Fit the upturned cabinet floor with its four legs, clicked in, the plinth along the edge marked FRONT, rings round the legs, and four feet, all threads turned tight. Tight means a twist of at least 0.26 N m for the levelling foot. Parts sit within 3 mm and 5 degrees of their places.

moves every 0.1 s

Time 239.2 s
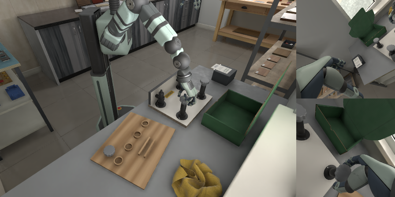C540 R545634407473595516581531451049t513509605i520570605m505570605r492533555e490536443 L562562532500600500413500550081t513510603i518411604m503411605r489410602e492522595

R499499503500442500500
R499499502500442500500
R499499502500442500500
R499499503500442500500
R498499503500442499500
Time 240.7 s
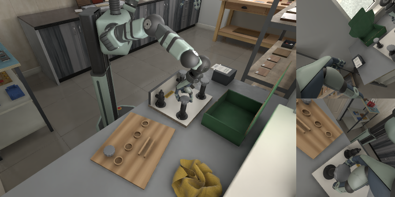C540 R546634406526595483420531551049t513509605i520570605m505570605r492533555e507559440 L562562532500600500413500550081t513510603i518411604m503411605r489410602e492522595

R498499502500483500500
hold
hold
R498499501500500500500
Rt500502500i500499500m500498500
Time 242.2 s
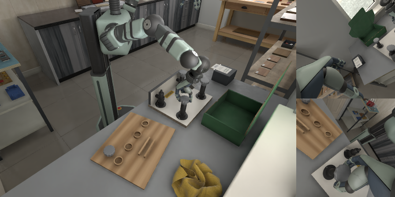C540 R546634406524595481427531561037t512511604i520563605m506560605r492534554e507559439 L562562532500600500413500550081t513510603i518411604m503411605r489410602e492522595

R499498502500540500500t502518498m499492498
R500498503499550500500t502518497i499490498m499491497r500500498
R500497503500555501500i499491499r500500498
R500498502500556501500t503517497r500500498
R500498502500555500500r500500498
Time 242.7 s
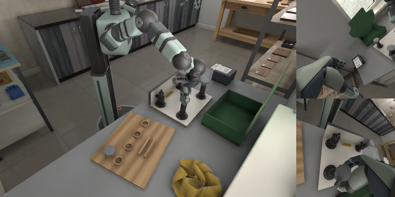C540 R545635406498595469506531595036t511512604i520562605m505559605r492534551e500553435 L562562532500600501413500550081t513510603i518411604m503411605r489410602e492522595

R500497501500555500500e483482498
R500497501500555500500r500500498
R499497500500555500500
R499497500500555500500
R499497500500555500500r500501499
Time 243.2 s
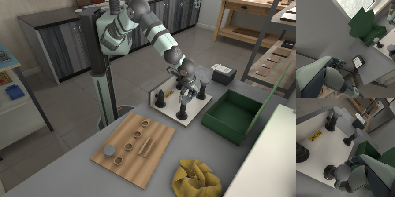C540 R545635406472595486584531544036t511512604i520562605m505559605r492534549e492543436 L562562532500600501413500550081t513510603i518411604m503411605r489410602e492522595

R499497500500555500500
R499498500500555500500
R499498500500555500500m500491498r500501499
R499498500500555500500
R498498501499556500500
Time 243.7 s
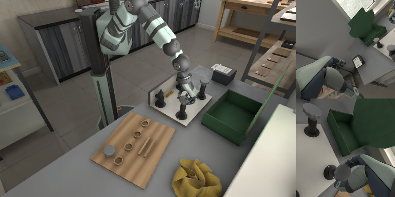C540 R545635406473595516581532451036t512512604i520562605m505559605r492535547e489537441 L562562532500600501413500550081t513510603i518411604m503411605r489410602e492522595

R498498501499556500500
R498498501500555500500
R498498501500555500500
R498498502500555500500
R498498502500556500500
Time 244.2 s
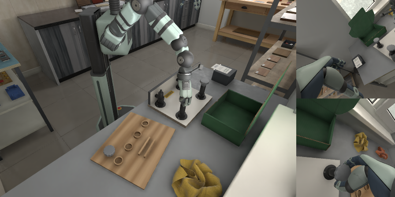C540 R545635407499595531501531405036t512512604i520563605m505559605r492536547e494538446 L562562532500600501413500550081t513510603i518411604m503411605r489410602e492522595

R498498502500556500500
R498498502500556500500
R498498503500556500500
R498498503500556500500
R499498503500555500500
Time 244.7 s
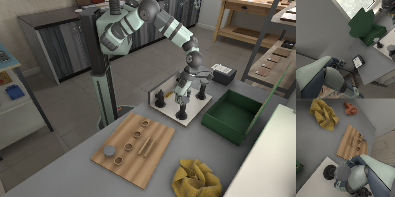C540 R545635407526595517419531450036t512512604i520563605m505559605r492536547e502545445 L562562532500600501413500550081t513510603i518411604m503411605r489410602e492522595

R499498503500555500500
R499498503500556500500
R499498503499553500500
R498498502499545500500
R498498502500535500500
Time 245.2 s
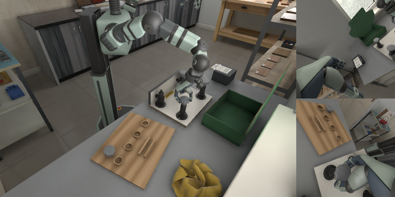C540 R546635407530595490410531529036t512512604i520563605m505559605r492536547e505556440 L562562532500600501413500550081t513510603i518411604m503411605r489410602e492522595

R498498502500519500500
R498498501
hold
hold
R498498501500498500500t502509499i499495499m500496499
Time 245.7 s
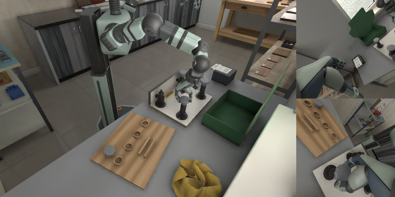C540 R546635406528595486416531544036t512512604i520563605m505559605r492536547e505558439 L562562532500600500413500550081t513510603i518411604m503411605r489410602e492522595

R498498501500497500500t499500500i500499500m500499500
R498498501500493500500t500499500i500501500m500501500
R498498501500488500500
R498498501500476500500t500499500i500501500m500501500
R498498500499463500500i500501500m500501500
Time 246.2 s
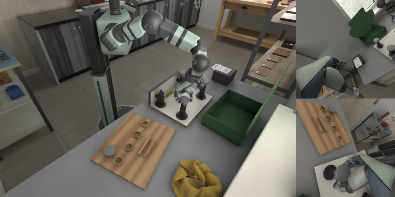C540 R545635406531595494407531519041t512510604i520565605m505561606r492536547e505555440 L562562532500600501413500550081t513510603i518411604m503411605r489410602e492522595

R499498500499452501500t499496500i500505500m500506500
R499497500499445503500t500494500i500508500m500512499r500499504
R499497500499443504500t501496500i500506500m501512499r500498505
R500498500498442504500t501499500i500502500m500506500r500498505
R500498500498443503500t501502500m500501500r500500504
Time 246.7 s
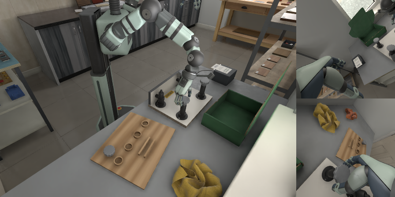C540 R545634406517597519434525429054t512505604i520572606m505573605r492533553e503546448 L562562532500600501413500550081t513510603i518411604m503411605r489410602e492522595

R500498500497443502500m500498500r500500503
R500498501497443501500e486481508
R501497501496442500500t500501500
R501497501496443499500r500500501
R501497502497443499500
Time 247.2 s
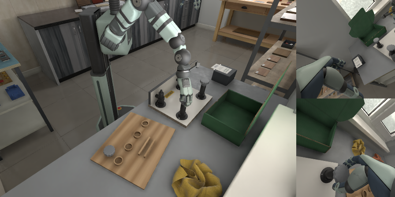C540 R545634406494598518531519407052t513507604i520571606m505571605r492534555e495536450 L562562532500600500413500550081t513510603i518411604m503411605r489410602e492522595

R501498502498442499500
R501499502499443499500
R500499502500442499500
R500499502500442500500
R500498502500443500500
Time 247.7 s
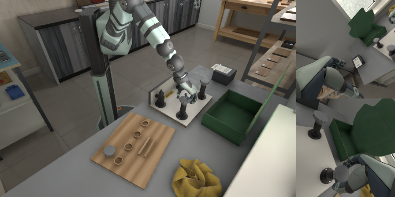C540 R545634406482598504597518482052t513507604i520571606m505571605r492534556e485535439 L561562532500600501413500550081t513510603i518411604m503411605r489410602e492522595

R499499503500442500500
R499499503500442499500
R498499503500442499500
R498499503500443499500
R498499503500443500500
